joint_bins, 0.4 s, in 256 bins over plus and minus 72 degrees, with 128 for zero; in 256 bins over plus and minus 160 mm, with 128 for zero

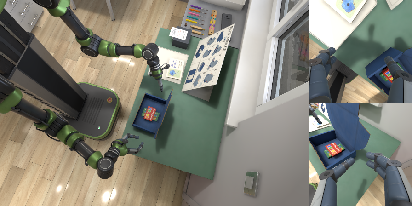R joints 20 6 98 60 -111 15, 570 -199 925, 66 53 -53, 71 -67 20, 27, tips 0 -23 146, 12 22 147, -12 22 147. L joints 4 6 102 31 -79 126, 561 197 867, 9 3 -100, 63 -78 3, 118, tips 0 68 145, 12 -67 147, -12 -66 147. Torso joints 644. Base. Camera 646 -285 1995, -5 28 -96, 96 29 3

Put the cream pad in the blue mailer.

128 128 128 128 128 128 56 128 128 128 128 128 128 128 128 128 140 140 112 111 143 160 238 128 128 128 128 128 128 128 128 128 128 128 128 128
